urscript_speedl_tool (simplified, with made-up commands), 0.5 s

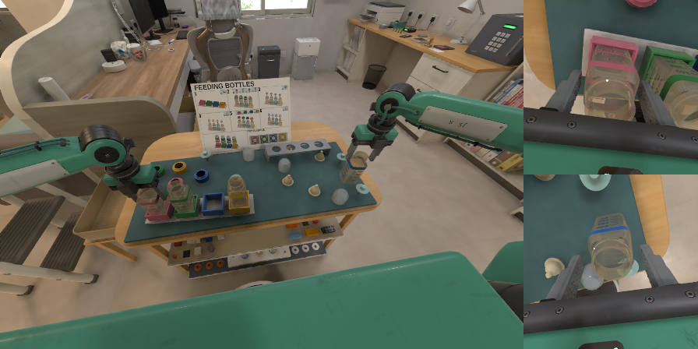R 350 434 447, 0 100 1, 100 0 -2, 73. L -347 460 297, 0 100 0, 100 0 10, 72. Base. Camera 1278, 0 76 64, 100 0 0

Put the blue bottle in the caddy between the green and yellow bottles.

right: speedl(in_tool([-0.001, 0.001, 0.059, 0.00, 0.00, 0.01]), a=5)
right: rq_move(143)
left: speedl(in_tool([-0.001, -0.004, -0.110, 0.00, 0.00, 0.00]), a=5)
left: rq_move(89)
set_base([0.000, 0.000, 0.000])
